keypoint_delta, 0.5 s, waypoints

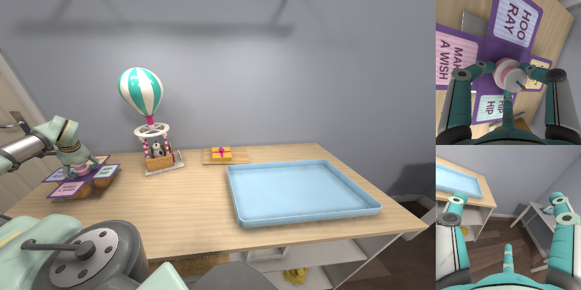R 533 213 -141, 41 13 90, 91 -2 -41, 142, tips 0 -82 147, 71 41 147, -71 41 147. L -592 412 488, -37 89 26, -73 -45 51, 49, tips 0 31 146, 29 -17 146, -28 -18 146. Base. Head 43 31. Camera 513, 0 52 86, 100 0 0

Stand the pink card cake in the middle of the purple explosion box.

R500500500500500500500500500 L500504500496497502503501497t500502500i501499500m499499500 B500500500
